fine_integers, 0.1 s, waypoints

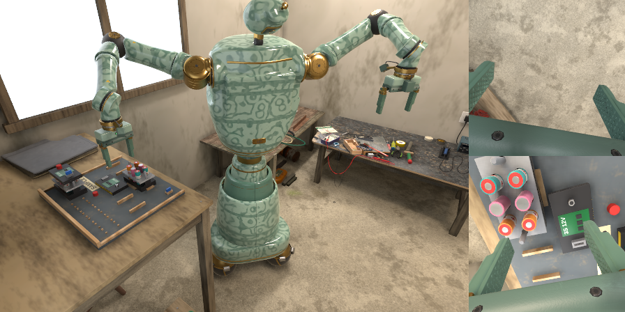R 265 -544 120, 0 0 -100, 64 -77 0, 78. L 341 456 252, 0 0 -100, 0 100 0, 110. Base. Camera 1189 -320 629, -85 17 -50, 20 98 0
26520,-54385,12046,29534,10653,-68,7781,34127,45591,25190,-12,-31410,3,11000,0,0,0

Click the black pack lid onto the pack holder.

25991,-60300,7343,29681,10241,-26,7781,34193,45606,25191,-11,-31412,-3,11000,-3,4,-1
